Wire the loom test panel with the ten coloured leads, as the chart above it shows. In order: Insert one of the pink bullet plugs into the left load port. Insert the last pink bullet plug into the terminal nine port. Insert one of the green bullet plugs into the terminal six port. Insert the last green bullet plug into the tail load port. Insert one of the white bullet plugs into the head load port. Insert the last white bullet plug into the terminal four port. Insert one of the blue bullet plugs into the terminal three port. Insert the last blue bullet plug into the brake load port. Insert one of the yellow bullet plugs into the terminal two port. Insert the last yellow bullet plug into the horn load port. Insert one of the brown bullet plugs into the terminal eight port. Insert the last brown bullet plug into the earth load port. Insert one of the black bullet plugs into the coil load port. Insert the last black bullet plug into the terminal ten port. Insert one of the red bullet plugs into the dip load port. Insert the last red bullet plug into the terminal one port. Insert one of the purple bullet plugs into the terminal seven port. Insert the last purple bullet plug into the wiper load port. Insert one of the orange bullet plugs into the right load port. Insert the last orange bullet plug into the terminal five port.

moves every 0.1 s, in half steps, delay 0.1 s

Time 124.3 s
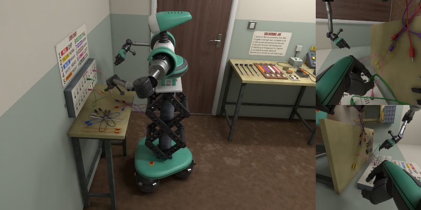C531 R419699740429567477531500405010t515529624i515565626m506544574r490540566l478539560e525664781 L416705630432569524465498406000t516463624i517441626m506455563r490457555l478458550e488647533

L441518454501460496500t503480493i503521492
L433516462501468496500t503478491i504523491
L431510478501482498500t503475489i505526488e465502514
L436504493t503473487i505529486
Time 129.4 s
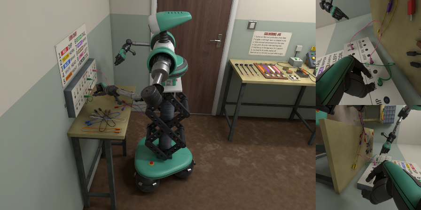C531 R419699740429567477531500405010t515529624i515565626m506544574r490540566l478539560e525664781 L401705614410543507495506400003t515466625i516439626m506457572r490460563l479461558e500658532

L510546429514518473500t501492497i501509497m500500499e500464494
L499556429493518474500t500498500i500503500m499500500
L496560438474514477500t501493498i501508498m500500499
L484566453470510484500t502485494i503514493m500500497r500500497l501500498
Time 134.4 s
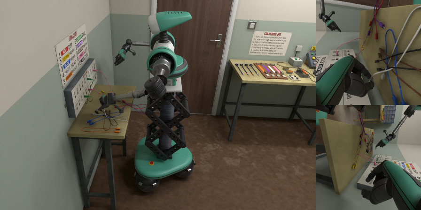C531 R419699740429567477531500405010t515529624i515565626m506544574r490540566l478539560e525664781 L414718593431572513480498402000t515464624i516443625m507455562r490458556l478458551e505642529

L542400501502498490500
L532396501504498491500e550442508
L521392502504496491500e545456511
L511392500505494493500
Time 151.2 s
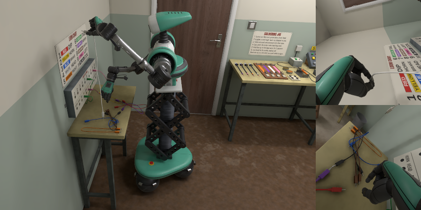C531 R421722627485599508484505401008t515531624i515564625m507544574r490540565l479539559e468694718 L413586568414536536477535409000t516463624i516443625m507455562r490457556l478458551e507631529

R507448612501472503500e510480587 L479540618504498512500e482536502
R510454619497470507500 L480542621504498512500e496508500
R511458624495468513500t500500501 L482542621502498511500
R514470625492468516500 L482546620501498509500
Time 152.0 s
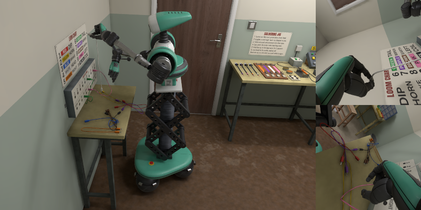C531 R423705676467594491526499403011t515528625i515565626m507544574r490540566l478539559e484685760 L405604618409523533475532409000t516463624i516443625m507455562r490457556l478458551e506621531

R501486627491492529500e603448573 L512574580479504483500
R498486623493500529500 L526572544473506475500
R495488614496504528500 L532562510472506472500
R493490602496508526500 L531552491475502471500
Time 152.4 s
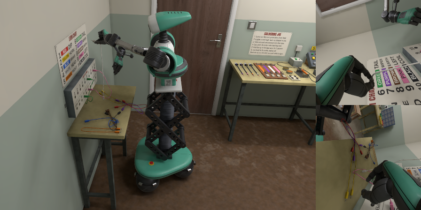C531 R423702703450584480533497406011t515528625i515565626m507544574r490540566l478539559e506674776 L408620635413538532475521405000t516463624i516443625m507455562r490457556l478458551e502604538

R493492585498508523500 L529550479475500471500t503475489
R493494570499506519500 L527556474477500472500
R495496554501504513500 L524568471478498474500
R497498537501504509500 L518580464480494480500
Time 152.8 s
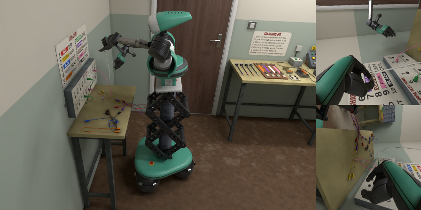C531 R421699721435573480529500404011t515528625i515565626m507544574r490540566l478539559e520671778 L415632632424560524477509403000t515463624i516443625m507455562r490457556l478458551e507595543

R498498523500504506500 L512586457483494483500
L505590453489494489500
L497596447493492495500
L492604443496490500500
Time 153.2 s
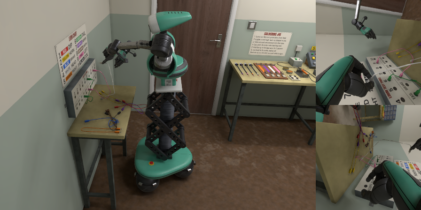C531 R420699727431570482527501404011t515528625i515565626m507544574r490540566l478539559e524673777 L418651623431572513481500402000t515463624i516443625m507455562r490457556l478458551e509593545

L486608441498490506500
L482610440501492509500
L479610438502492511500
L477608438502490511500
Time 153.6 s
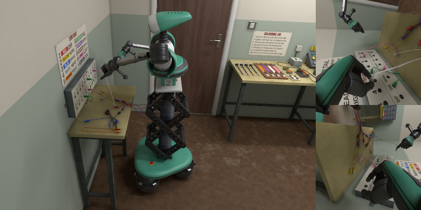C531 R420699727431570482527501404011t515528625i515565626m507544574r490540566l478539559e524673777 L415675610429569508487498401000t515463624i516443625m507455562r490457556l478458551e506604538

L472606440502490511500
L467606440502492511500
L460598448500492511500
L449580459500494511500
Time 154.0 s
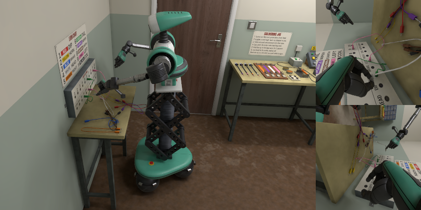C531 R420699727431570482527501404011t515528625i515565626m507544574r490540566l478539559e524673777 L409698597422563505494500400000t515463624i516443625m507455562r490457556l478458551e505627530

L442556472500496506500e491606501
L439528487
L445506498
L460500500
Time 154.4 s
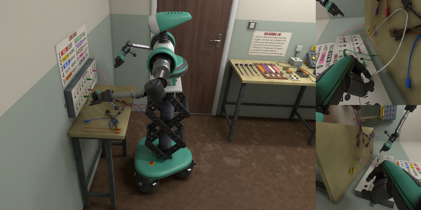C531 R420699727431570482527501404011t515528625i515565626m507544574r490540566l478539559e524674777 L397711591419559503496500400000t515463624i516443625m507455562r490457556l478458551e503650530

L474498501
L489498500
hold
hold
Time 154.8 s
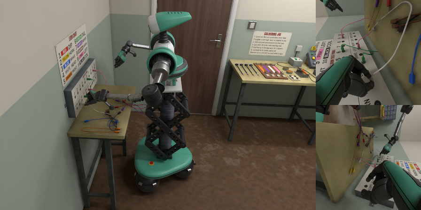C531 R420699727431570482527501404011t515528625i515565626m507544574r490540566l478539559e524674777 L390711591419559503497500400000t515463624i516443625m507455562r490457556l478458551e499657532

hold
hold
hold
L499500502501502498500
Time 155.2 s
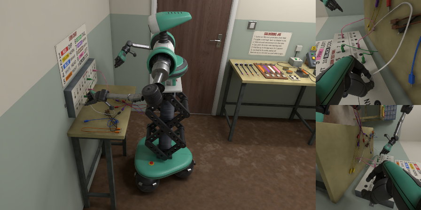C531 R420699727431570482527501404011t515528625i515565626m507544574r490540566l478539559e524674777 L391711591419559502497500400000t515463624i516443625m507455562r490457556l478458551e500657531

L499502504501506496500
hold
L496500500498502499500
L494500500
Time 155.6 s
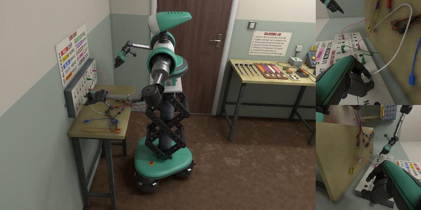C531 R420699727431570482527501404011t515528625i515565626m507544574r490540566l478539559e524674777 L390711591420560505494500400000t515463624i516443625m507455562r490457556l478458551e499658532

L491500501
L489498500
L489498500
hold
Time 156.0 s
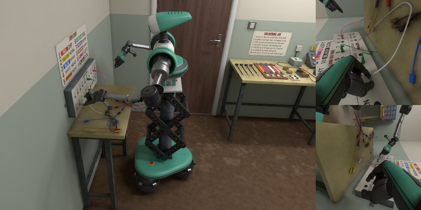C531 R420699727431570482527501404011t515528625i515565626m507544574r490540566l478539559e524674777 L389712591420560505494499400000t515463624i516443625m507455562r490457556l478458551e498660533

hold
hold
hold
L496500500t505474489i505527487
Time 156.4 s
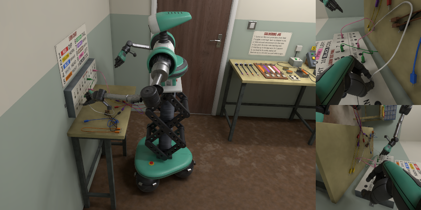C531 R420699727431570482527501404011t515528625i515565626m507544574r490540566l478539559e524674777 L388711592421561505494499400000t515463624i516443625m507455562r490457556l478458551e497660533

L492500499501500503500
L492500499501500509500
L494502500502498518500
L493502502502498522500
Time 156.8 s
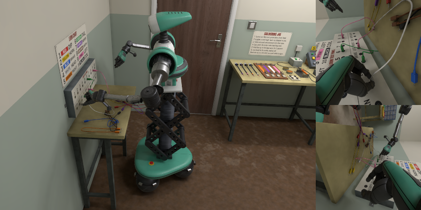C531 R421699727431570482527501404011t515528625i515565626m507544574r490540566l478539559e524674777 L388711592418557505494500400000t517464624i517443625m507455562r490457556l478458551e498661533

L491502501502498524500
L487502499502498524500
L485502499500498522500
L480500497499498515500t501473488
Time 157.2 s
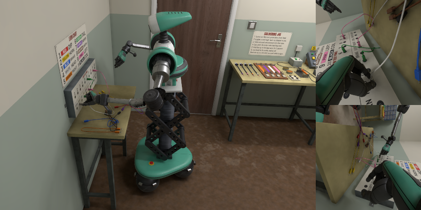C531 R421699727431570482527501404011t515528625i515565626m507544574r490540566l478539559e524674777 L387712592410543505495500400000t518464624i517443625m507455562r490457556l478458551e501666534

L474498494499498508500
L470498495
L475502497
L484502498
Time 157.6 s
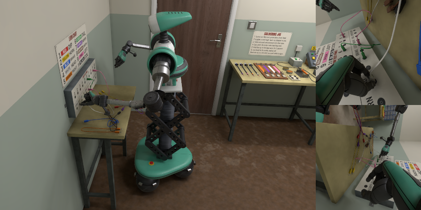C531 R421699727431570482526501404011t515528625i515565626m507544574r490540566l478539559e524674777 L383711592408539504495500400000t518463624i517443625m507455562r490457556l478458551e501671536

hold
hold
hold
hold
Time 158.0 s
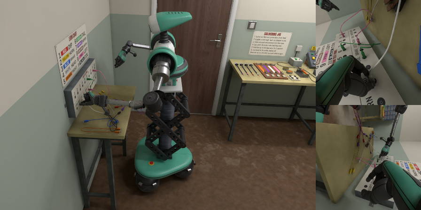C531 R421699727431570482527501404011t515528625i515565626m507544574r490540566l478539559e524674777 L383711592408539504495500400000t518463624i517443625m507455562r490457556l478458551e500671536

Lt500474488i505527486
hold
hold
hold
